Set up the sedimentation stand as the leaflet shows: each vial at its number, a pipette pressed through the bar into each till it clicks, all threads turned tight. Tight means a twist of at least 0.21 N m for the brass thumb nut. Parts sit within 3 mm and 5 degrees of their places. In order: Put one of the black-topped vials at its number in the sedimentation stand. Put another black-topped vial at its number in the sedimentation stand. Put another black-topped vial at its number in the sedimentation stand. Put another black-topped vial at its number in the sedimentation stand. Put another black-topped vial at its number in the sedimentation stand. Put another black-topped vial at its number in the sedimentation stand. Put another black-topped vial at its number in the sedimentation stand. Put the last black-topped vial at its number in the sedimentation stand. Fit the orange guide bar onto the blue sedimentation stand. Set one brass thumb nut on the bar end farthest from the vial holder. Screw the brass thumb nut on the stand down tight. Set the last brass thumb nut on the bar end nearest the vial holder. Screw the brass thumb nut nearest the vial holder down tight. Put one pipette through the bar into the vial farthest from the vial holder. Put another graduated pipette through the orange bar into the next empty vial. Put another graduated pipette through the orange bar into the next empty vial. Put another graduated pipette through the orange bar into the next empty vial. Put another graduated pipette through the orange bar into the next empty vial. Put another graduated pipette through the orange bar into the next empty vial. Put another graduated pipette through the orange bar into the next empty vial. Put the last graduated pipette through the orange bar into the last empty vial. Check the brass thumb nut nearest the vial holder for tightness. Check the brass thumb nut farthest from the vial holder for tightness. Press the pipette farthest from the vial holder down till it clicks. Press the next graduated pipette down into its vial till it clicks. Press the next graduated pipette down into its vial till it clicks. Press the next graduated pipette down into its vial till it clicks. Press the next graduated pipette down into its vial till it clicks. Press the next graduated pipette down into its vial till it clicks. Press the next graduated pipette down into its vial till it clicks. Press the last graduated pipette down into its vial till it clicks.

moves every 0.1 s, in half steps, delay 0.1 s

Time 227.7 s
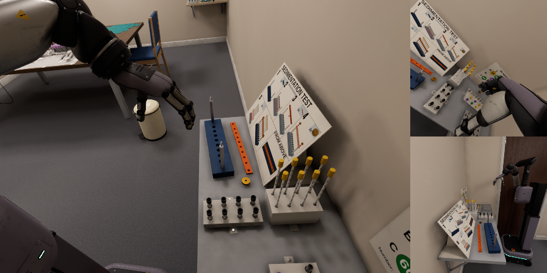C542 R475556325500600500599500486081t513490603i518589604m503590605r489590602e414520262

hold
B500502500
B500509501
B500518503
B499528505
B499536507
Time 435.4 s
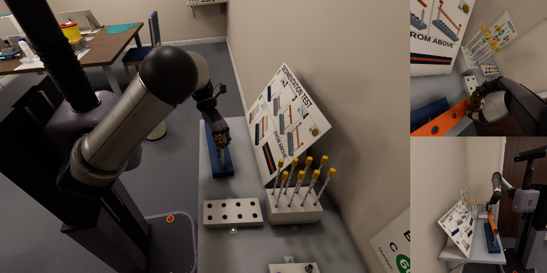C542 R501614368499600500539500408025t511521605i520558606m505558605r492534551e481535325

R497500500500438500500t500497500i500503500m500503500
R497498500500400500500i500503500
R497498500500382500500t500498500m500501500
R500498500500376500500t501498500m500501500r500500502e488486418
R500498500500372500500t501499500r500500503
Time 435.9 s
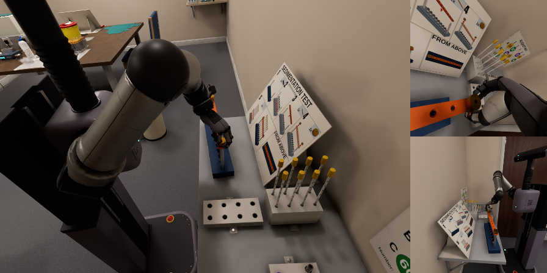C542 R501615367499600500581501442031t511518605i520562606m505560605r492534551e478530318

R498498501500372500500r500500503e495508390
R498498501500372500500t501500500r500500503
R496498501500372500500m500501500
R498498501499378498500t501505500i500495500m500496500e493538382
R497500500500410497500i500497500m500499500
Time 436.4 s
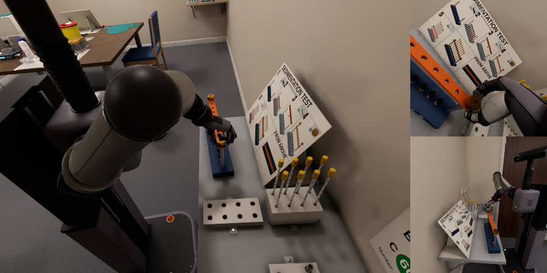C542 R501614368499600499598501521031t512518605i520561606m505561605r492534555e477533296

Rt501509498i499495499m500497499r500500498
R498500501500480500500t500501500i500498500m501500500r500499500
R498500504500504500500t500505499i499495499m500498500r500500499
R500498503500546500500t500509498i499493498m500495499r500500498
R500498503500592500500t500513497i499492498m500494498
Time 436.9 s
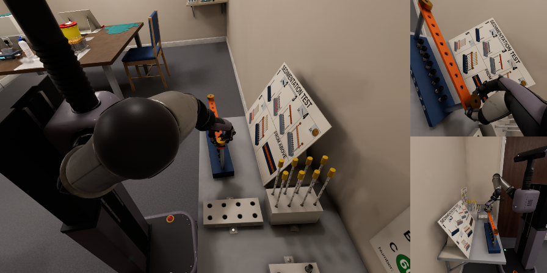C542 R501615367500600500593500537024t513521604i520558605m505558605r492534554e477536291

R500498503500628500500t501512497r500500498
R498498501499648498500t502512497r500500498e510472640
R498498501499654498500t502513497r500500498
R498498501499656498500t503513497r500500498e512504624
R498498501499656498500
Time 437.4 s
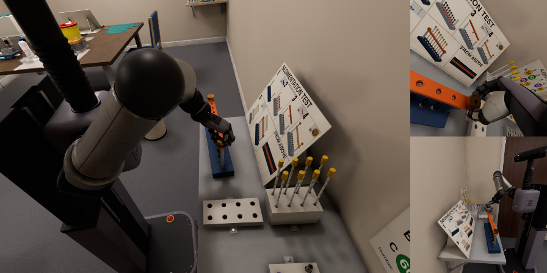C542 R501615367499600500587501451023t512521604i520557605m506557604r492534551e478531315

R497498503499648498500r500500498e515522588
R497498503499612498500
hold
Rt503511497i499494499m499496499r500501498
Rt503509498i499495499m499497499
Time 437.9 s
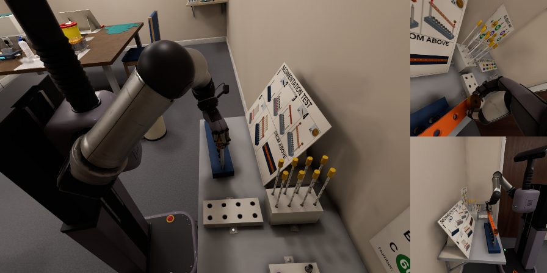C542 R501615368500600500536500407023t512522604i520558605m505558605r492534549e480534326

hold
Rr500501499
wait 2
R499498498t501504499i500497499m500498499
Rt499500500i500499500m500499500
Rt500498500i500502500m500502500r500499500
Rt500498500i500503500m500503500
Rt500498500i500504500m500504500
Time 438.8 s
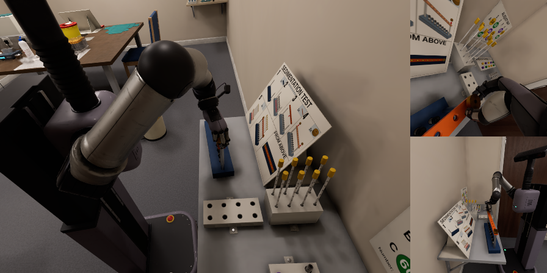C542 R501614368500600500535500406027t512519605i520559606m505559605r492535547e480534326

Rm500501500
Ri500501500
Rt500498500m500500501r500499504
Rt500499500r500500506
R498500501500502500500r500500506
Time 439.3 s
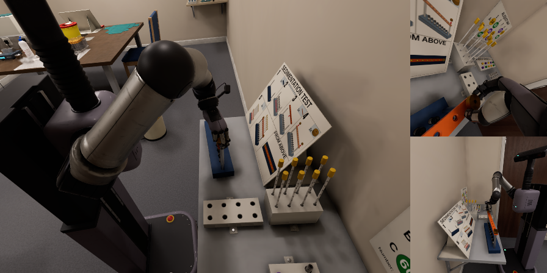C542 R501614367500600500535500406032t512517605i520562606m505561605r492534550e480534326

R498500501500484500500r500500505
R500500500500448500500e495490476
R499498498500412500500
R499498498500388500500r500500501e490484437
R497498500500376500500
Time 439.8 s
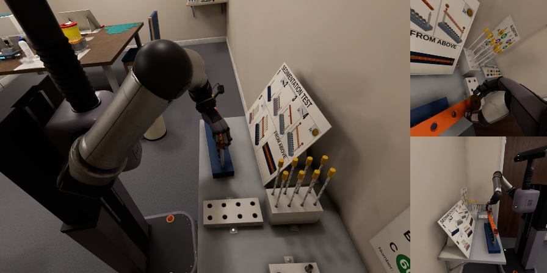C542 R501615367499600500564501424032t512517605i520562606m505561606r492534555e479532322

R498498501500372500500e494494410
R498498501500372500500
R498498501500372500500e496514388
R497500500500374500500
R497498500500372500500m501501500
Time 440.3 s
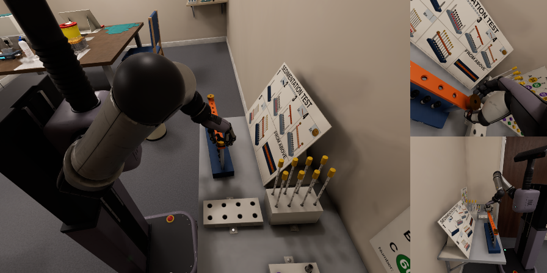C542 R501615367499600500600501496032t512517605i520562606m505561606r492534555e478532303

R498498501500394497500t500502500i500499500m501499500
R498498501500430497500t501506499i500496499m500497499r500500499
Rt500504500i500496500m500496500r500500501
Ri500498500m500498500r500499500
R498500501500522500500t500506499i499497500m500497499r500500499e506498516
